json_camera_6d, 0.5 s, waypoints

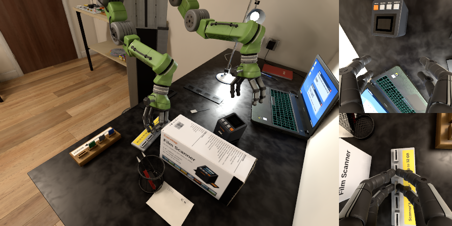R -65 64 701, -19 95 26, -86 -29 42, 0, tips 18 -7 147, 18 7 147, -18 8 148, -18 -8 148. L 331 -67 737, 11 90 42, -44 -33 83, 100, tips 18 58 146, 18 -58 147, -18 -58 147, -18 58 147. Base. Camera 1303, 8 -75 -66
{"right": {"position": [-0.065, 0.064, 0.701], "rotation": [-0.472, 0.138, -0.871, -0.860, -0.290, 0.420], "gripper": 0.000, "thumb": [0.018, -0.007, 0.147], "index": [0.018, 0.007, 0.147], "middle": [-0.018, 0.008, 0.148], "ring": [-0.018, -0.008, 0.148]}, "left": {"position": [0.331, -0.067, 0.737], "rotation": [-0.889, 0.279, -0.362, -0.443, -0.330, 0.834], "gripper": 0.100, "thumb": [0.018, 0.058, 0.146], "index": [0.018, -0.058, 0.147], "middle": [-0.018, -0.058, 0.147], "ring": [-0.018, 0.058, 0.147]}, "base": [0.000, 0.000, 0.000]}

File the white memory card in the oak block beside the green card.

{"right": {"position": [-0.091, 0.034, 0.651], "rotation": [-0.478, 0.139, -0.867, -0.852, -0.313, 0.419], "gripper": 0.000, "thumb": [0.018, -0.005, 0.146], "index": [0.018, 0.003, 0.145], "middle": [-0.018, 0.002, 0.145], "ring": [-0.018, -0.002, 0.144]}, "left": {"position": [0.331, -0.067, 0.737], "rotation": [-0.889, 0.280, -0.362, -0.443, -0.330, 0.834], "gripper": 0.100, "thumb": [0.018, 0.058, 0.146], "index": [0.018, -0.058, 0.147], "middle": [-0.018, -0.059, 0.146], "ring": [-0.018, 0.059, 0.147]}, "base": [0.000, 0.000, 0.000]}
